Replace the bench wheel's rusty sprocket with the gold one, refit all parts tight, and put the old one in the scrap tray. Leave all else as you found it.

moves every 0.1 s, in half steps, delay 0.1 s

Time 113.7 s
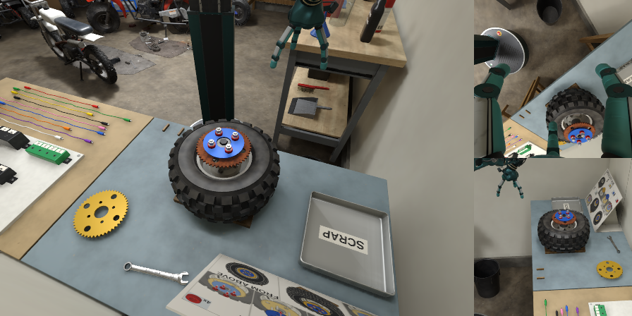C550 R546577415500600500497500400148t500416653i573542653m427542653e511499450

hold
R500496500
R500486500e500486500
R500478500e500478500
R500482500e499484502
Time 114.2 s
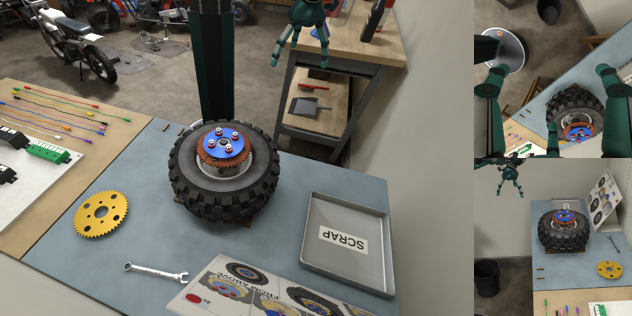C550 R546574414500600500497500400148t500416653i573542653m427542653e511497450

R499494502
hold
hold
hold
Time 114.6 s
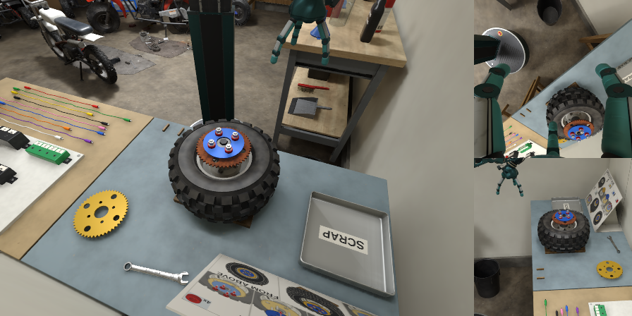C550 R546573415500600500497500400148t500416653i573542653m427542653e511495450

hold
Rt500499499i501501499m499501499
Rt500493496i506504496m494504496
Rt500484490i514508491m486508491
Rt500479486i518511487m482511487
Rt500483487i516509488m484509488
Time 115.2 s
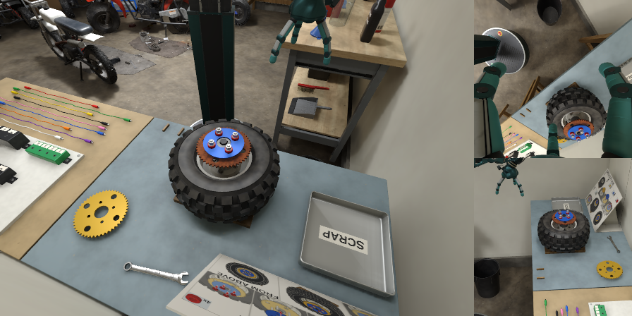C550 R546573415500600500496500400148t500408648i579545649m421545649e511495450

hold
Rt500497497
hold
hold
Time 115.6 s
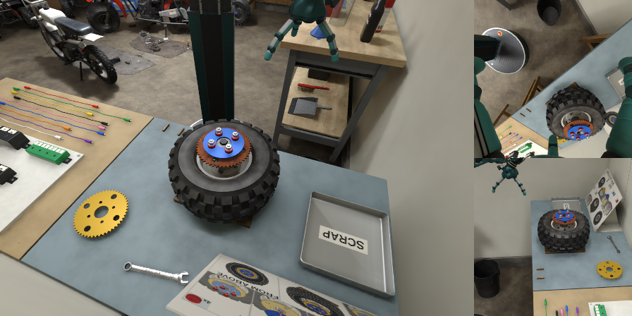C550 R546573415500600500497500400148t500391635i593554638m407554638e511495450

R500498500t500508507i495497503m505497503
Rt500514511i490494507m510494507
R500496500t500514510i489494508m511494508
R500496500t500512508i491495507m509495507
Rt500509506i490494508m510494508
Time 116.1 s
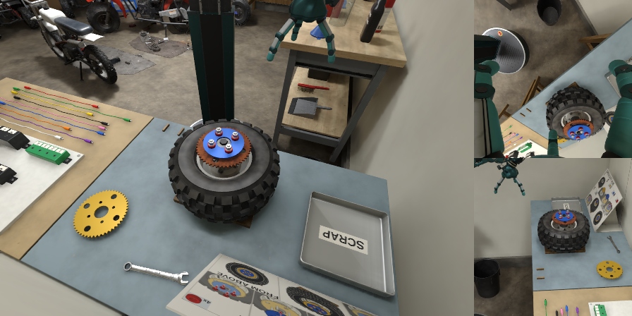C550 R546572415500600500496500400148t500405646i584548645m416548645e511494450

Rt500508505i489494507m511494507
Rt500508503i489493505m511493505
Rt500508501i488493502m512493502
Rt500506501i491495501m509495501
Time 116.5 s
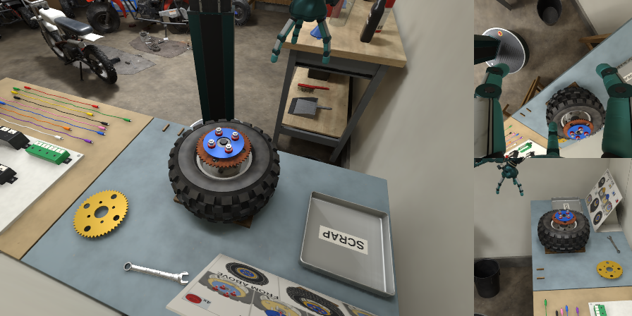C550 R546572415500600500496500400148t500417652i571541652m429541652e511494450

Rt500504500i490494500m510494500
Rt500505500i490494500m510494500
Rt500508500i490495500m510495500
R500502494498498499500t500510500i490494500m510494500
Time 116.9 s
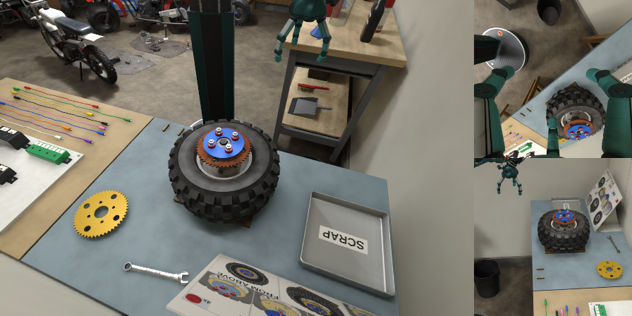C550 R546572415500600500496500400123t500424653i558533653m442533653e511494450

R498504487495494496500t500510500i490494500m510494500
R497510479492490494500t500509500i490494500m510494500
R496512471489486491500t500508500i490494500m510494500
R493516465488482487500t500509500i490494500m510494500
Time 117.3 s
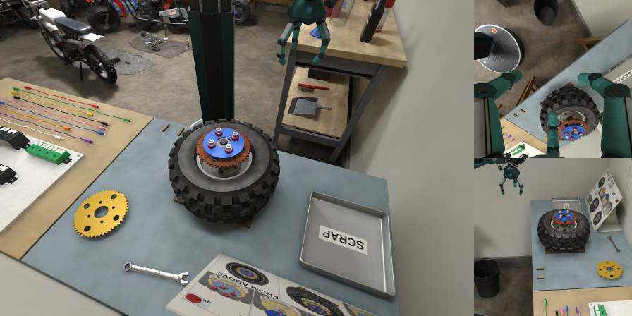C550 R545574411504600496502496400097t500437653i546527653m454527653e510496450

R491518458485478487500t500509500i490494500m510494500e481538497
R488520453482474487500t500510500i489494500m511494500e477554502
R485520450479468485500t500509500i489494500m511494500e477552499
R480518449476464485500t500511500i489494500m511494500e474552499
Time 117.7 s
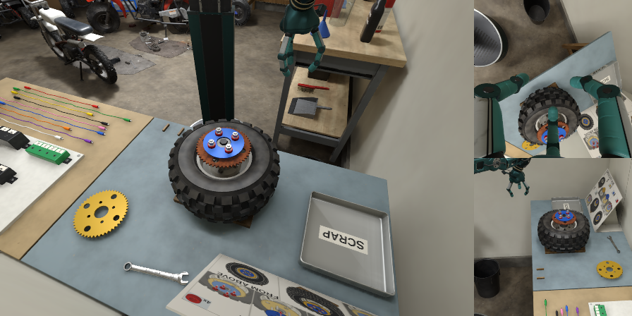C550 R543578401516598486519483403070t500449653i534519653m466519653e507504449

R473518451476462488500t500512500i489494500m511494500e471554504
R467518456475458489500t500512500i489494500m511494500e469560505
R460516461474454491500t500513500i495497500m505497500
R453514468475452495500t500513500i495497500m505497500
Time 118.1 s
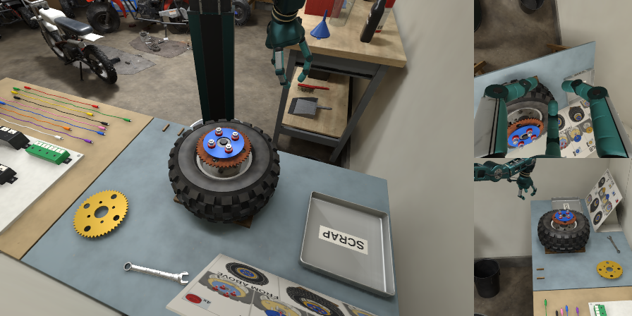C550 R537581391531592476545463419040t500463653i521512653m479512653e500516449

R446514477476450498500t500513500
R436514485476450503500t500503499i495497498m505497498
R429514497478450507500t500508496i487493493m513493493
R423512508481450510500t500504500i500500499m500500499
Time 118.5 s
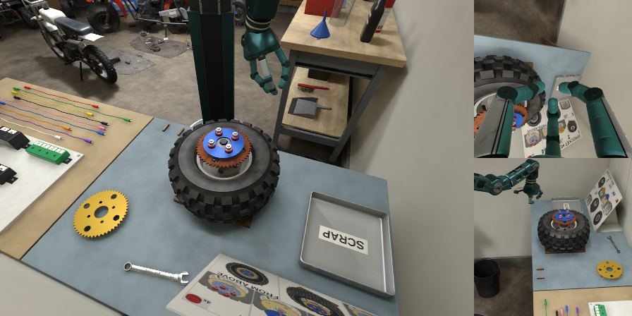C550 R525584386541587474571451449025t500475652i516509652m484509652e492530453

R416512518484450515500t500506499i496497498m504497498
R414510527486452520500t500509497i491495496m509495496
R409508536489454522500t500499501i505503503m495503503
R406508543493458523500t500497502
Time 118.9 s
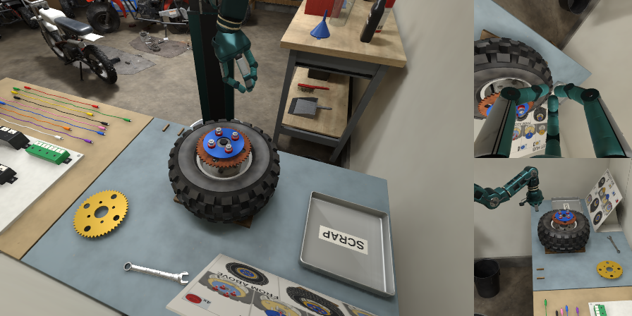C550 R506587391540589479589457485005t500485649i508504648m492504648e483543461

R406506549498460524500i509505504m491505504
R409502554499464526500
R412498557501468527500
R417498558504472527500
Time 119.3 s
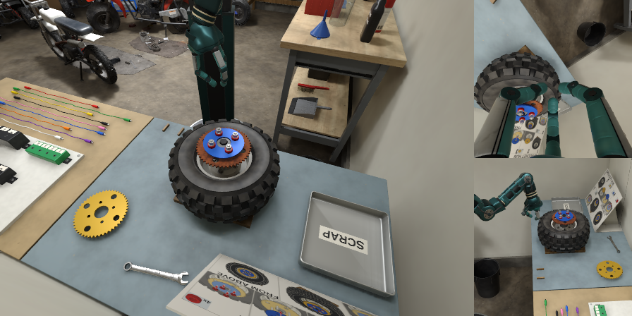C550 R484588402527595487596474513023t500480652i517510652m483510653e475553470

R424496559506476524500
R431494557507478522500
R439492550509482521500
R447492547507486519500
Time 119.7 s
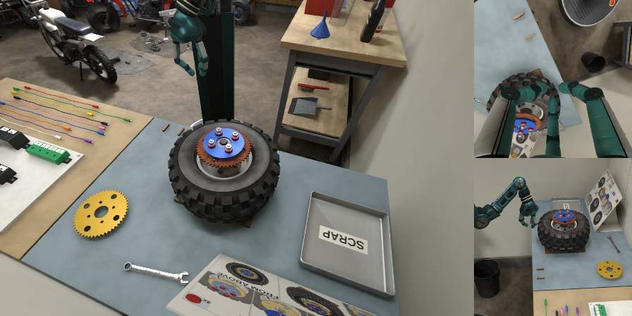C550 R467587415512599494595490530023t500480652i517510653m483510653e471560480

R458492540505488515500
R467494532507492511500
R476496525506496508500
R486498514503496505500
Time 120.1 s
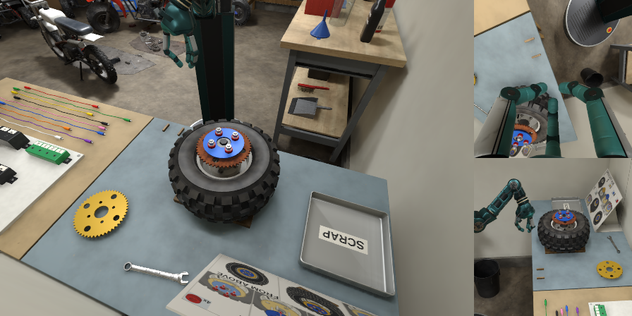C550 R458585423502600499593499536023t500480652i517510653m483510653e469563485

hold
hold
hold
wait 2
B500500504
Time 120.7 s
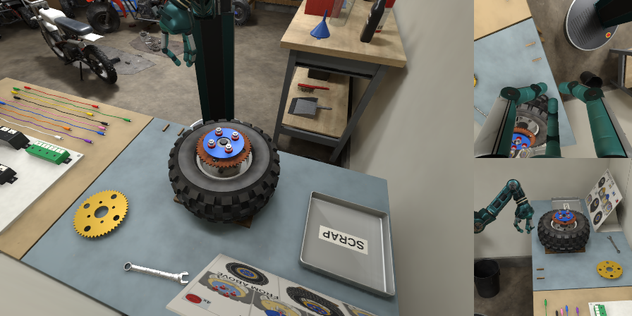C550 R457585425500600500593500538023t500480652i517510653m483510653e468563486

B500500513
B500500524
R503500500 B500500535
B500500544
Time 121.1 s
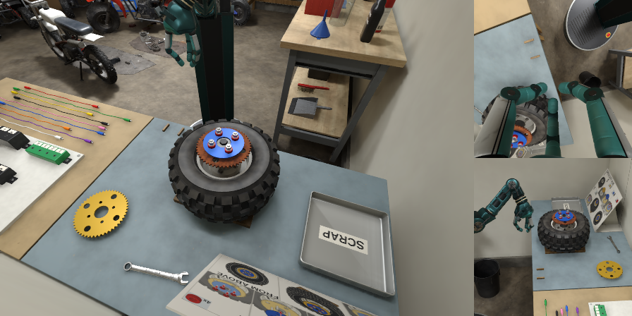C550 R461585424500600500591500541023t500480652i517510653m483510653e470563486

B500500552
R502498501 B500500560
B500500567
R502500501 B500500572
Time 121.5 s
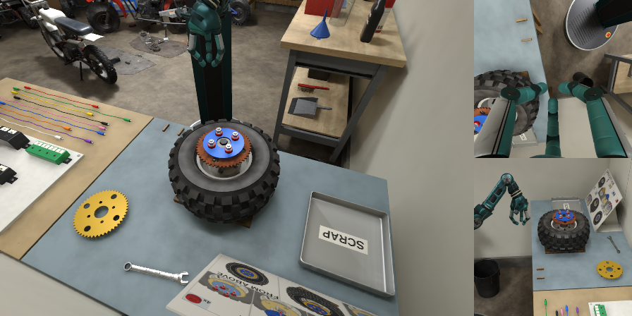C550 R480585425500600500584500555023t500480652i517510653m483510653e479563488

B500500575
B500500577
B500500578
R500500500 B500500578
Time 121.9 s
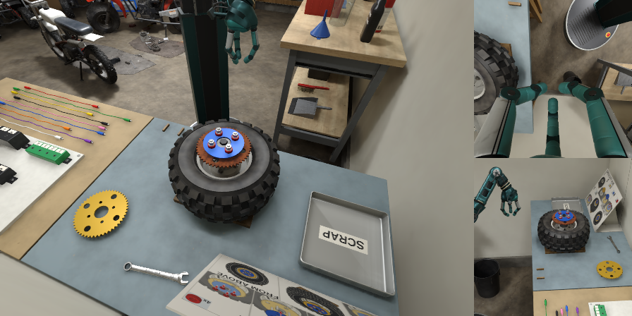C550 R506585431500600500569500572023t500480652i517510653m483510653e491563492

B500500576
B500500571
B500500566
B500500560
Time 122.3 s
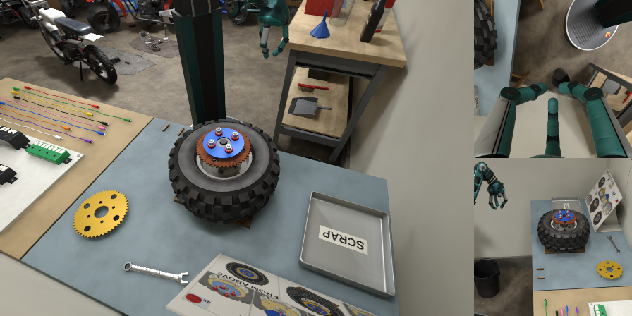C550 R531585444500600500550500586023t500480652i517510653m483510653e502563499

B500500553
R498500499 B500500544
B500500534
R498500499 B500500524
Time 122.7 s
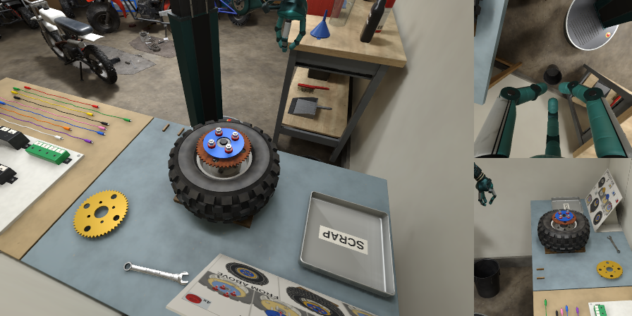C550 R546585456500600500535500594023t500480652i517510653m483510653e509563506

B500500514
R497500497 B502500505
B510500500
B523500499
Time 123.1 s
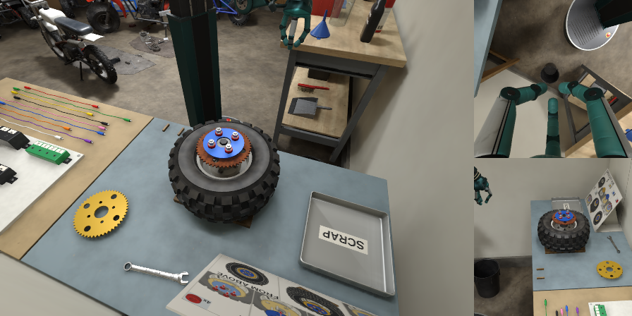C550 R550585459500600500531500595023t500480652i517510653m483510653e510563508

B536500499
B546500500
B554500500
B560500500
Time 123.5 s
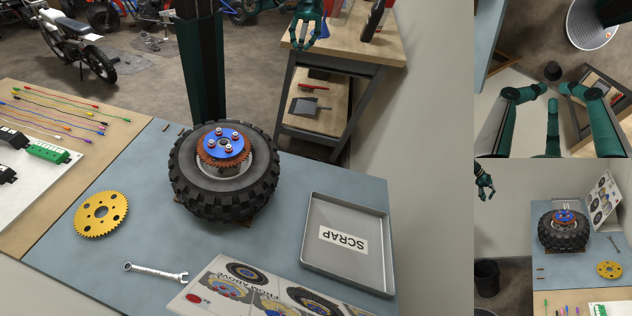C550 R560584450500600500531500595023t500480652i517510653m483510653e521563498

B562500500
R499498502 B560500500
B555500500
B548500500
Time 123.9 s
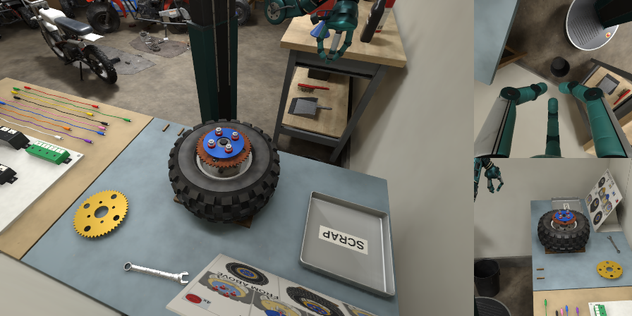C550 R581585431500600500531500595023t500480652i517510653m483510653e541563480

B538500500
B526500500
B512500500
B502500497
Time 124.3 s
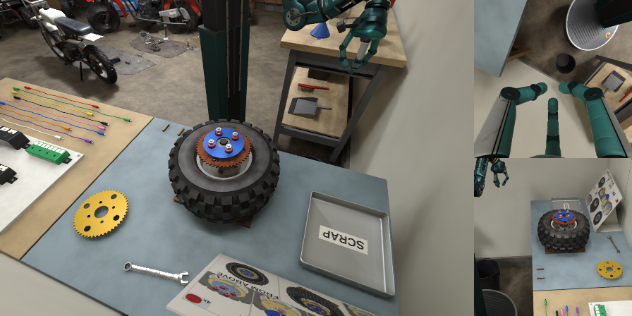C550 R594585419500600501531500595023t500480652i517510653m483510653e554563468

B499500490
B499500481
B500500471
B500500462
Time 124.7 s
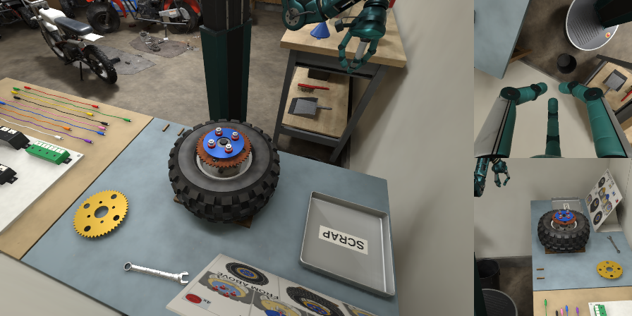C550 R591584418500600500533500594023t500480652i517510653m483510653e553563467

R501502496 B500500454
R497500497500502500500 B500500447
B500500440
B500500434
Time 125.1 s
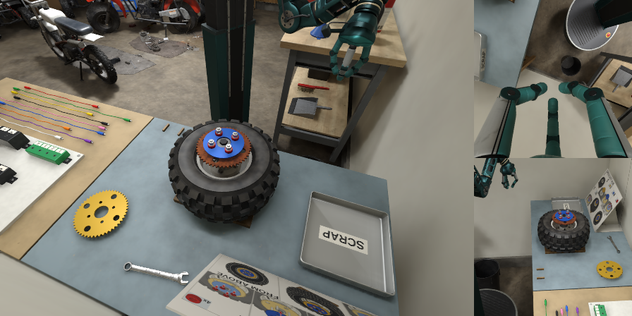C550 R579585407500600500546500589023t500480652i517510653m483510653e548563461

B500500430
B500500426
B500500423
B500500421
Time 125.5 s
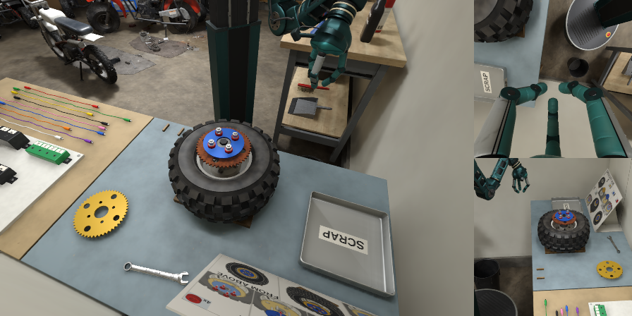C550 R557585394500600500565500576023t500480652i517510653m483510653e538563454

B500500420
B500500420
B500500422
R500500500 B500500424
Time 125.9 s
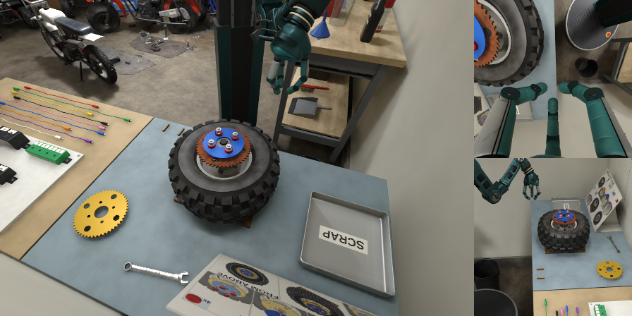C550 R529585386500600500581500559023t500480652i517510653m483510653e526563449

B500500428
B500500432
B500500438
B500500445
